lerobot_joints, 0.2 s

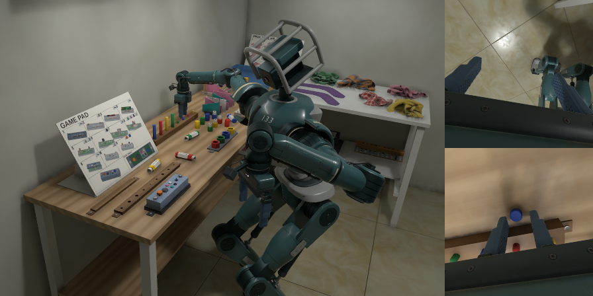R joints 76 105 -90 58 -79 80 -1, 179 -764 29, 1 1 -100, -73 -69 -1, 34. L joints 149 80 -122 105 -74 113 -155, 352 432 237, 0 0 -100, 0 -100 0, 110. Torso joints 255. Base. Camera 775 1193 838, -35 -82 -44, -93 37 5
{"right_j1.pos": 76.4, "right_j2.pos": 104.8, "right_j3.pos": -90.5, "right_j4.pos": 58.1, "right_j5.pos": -79.1, "right_j6.pos": 80.3, "right_j7.pos": -1.0, "right_grip.pos": 31, "left_j1.pos": 148.7, "left_j2.pos": 80.2, "left_j3.pos": -122.1, "left_j4.pos": 104.8, "left_j5.pos": -74.1, "left_j6.pos": 112.7, "left_j7.pos": -154.8, "left_grip.pos": 100, "t1.pos": 255.0, "forward.pos": 0.0, "left.pos": 0.0, "turn_left.pos": 0.0}

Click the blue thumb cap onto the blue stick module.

{"right_j1.pos": 76.2, "right_j2.pos": 104.3, "right_j3.pos": -91.5, "right_j4.pos": 58.2, "right_j5.pos": -78.5, "right_j6.pos": 79.3, "right_j7.pos": -0.7, "right_grip.pos": 31, "left_j1.pos": 148.7, "left_j2.pos": 80.2, "left_j3.pos": -122.1, "left_j4.pos": 104.8, "left_j5.pos": -74.1, "left_j6.pos": 112.7, "left_j7.pos": -154.8, "left_grip.pos": 100, "t1.pos": 255.0, "forward.pos": 0.0, "left.pos": 0.0, "turn_left.pos": 0.0}
